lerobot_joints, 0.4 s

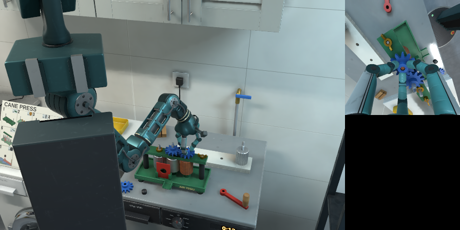R joints 50 22 97 -24 -87 -147, 345 -380 1026, 0 0 -100, -3 100 0, 21, tips 0 -18 153, 17 10 153, -16 9 153. Torso joints 828. Base. Camera -782 -109 1929, 83 -16 -54, -20 -98 -2
{"j1.pos": 49.7, "j2.pos": 22.0, "j3.pos": 97.3, "j4.pos": -23.7, "j5.pos": -86.5, "j6.pos": -147.0, "grip.pos": 14, "thumb_x.pos": 0.0, "thumb_y.pos": -18.2, "thumb_z.pos": 152.8, "index_x.pos": 16.8, "index_y.pos": 9.7, "index_z.pos": 152.6, "middle_x.pos": -16.2, "middle_y.pos": 9.3, "middle_z.pos": 152.8, "t1.pos": 827.7, "forward.pos": 0.0, "left.pos": 0.0, "turn_left.pos": 0.0}

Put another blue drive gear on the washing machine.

{"j1.pos": 49.7, "j2.pos": 22.4, "j3.pos": 98.6, "j4.pos": -23.6, "j5.pos": -88.1, "j6.pos": -147.7, "grip.pos": 4, "thumb_x.pos": 0.0, "thumb_y.pos": -0.1, "thumb_z.pos": 144.3, "index_x.pos": -2.9, "index_y.pos": -1.6, "index_z.pos": 141.3, "middle_x.pos": 4.0, "middle_y.pos": -3.0, "middle_z.pos": 140.5, "t1.pos": 827.8, "forward.pos": -0.1, "left.pos": 0.0, "turn_left.pos": 0.0}
